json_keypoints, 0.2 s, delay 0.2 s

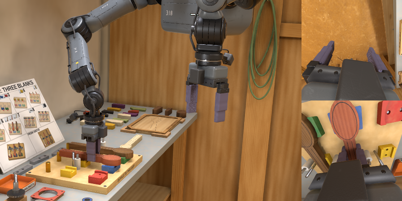R 356 -131 923, 0 0 -100, 82 58 0, 25. L 317 378 1194, 0 0 -100, 0 -100 0, 94. Base. Camera 1069 1159 1456, -58 -78 -22, -81 59 4
{"right": {"points": [356.7, -131.2, 1042.8, 337.8, -144.1, 922.8, 374.9, -117.8, 922.8]}, "left": {"points": [317.1, 377.9, 1313.8, 317.1, 321.0, 1193.8, 317.0, 435.0, 1193.8]}, "base": [0.0, 0.0, 0.000]}

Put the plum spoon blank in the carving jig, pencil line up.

{"right": {"points": [356.5, -131.2, 1034.8, 347.9, -136.8, 914.8, 364.6, -125.0, 914.8]}, "base": [0.0, -0.1, 0.000]}
